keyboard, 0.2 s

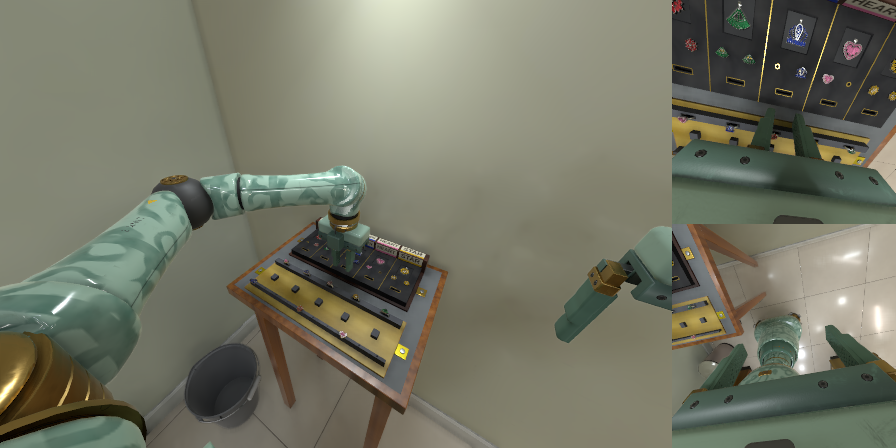R 294 221 104, 0 100 0, 84 0 -54, 110. L 17 397 418, 0 100 1, 84 0 -54, 26. Base. Head 32 34. Camera 435, 0 55 83, 100 0 0

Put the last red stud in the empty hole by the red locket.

L> a30 s32
